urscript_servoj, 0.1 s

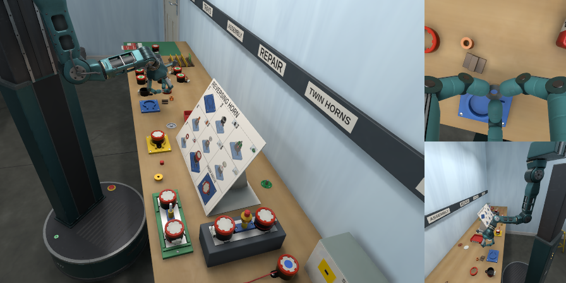R joints -63 -3 101 38 -59 116, 199 379 90, 9 28 -96, 42 -88 -21, 18, tips 0 -17 136, 13 8 136, -16 9 136. Torso joints 822. Base. Camera 886 -568 685, -31 73 -60, 89 45 8
servoj([-1.1024, -0.0462, 1.7561, 0.6682, -1.0306, 2.0260])
rq_move(225)
set_thumb([0.000, -0.017, 0.136])
set_index([0.013, 0.008, 0.136])
set_middle([-0.016, 0.009, 0.136])
set_torso([0.822])
set_base([0.000, 0.000, 0.0000])

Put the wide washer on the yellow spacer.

servoj([-1.0810, -0.0745, 1.7874, 0.6842, -1.0108, 2.0132])
rq_move(250)
set_thumb([0.000, -0.016, 0.135])
set_index([0.011, 0.006, 0.134])
set_middle([-0.013, 0.007, 0.134])
set_base([0.000, 0.000, 0.0005])
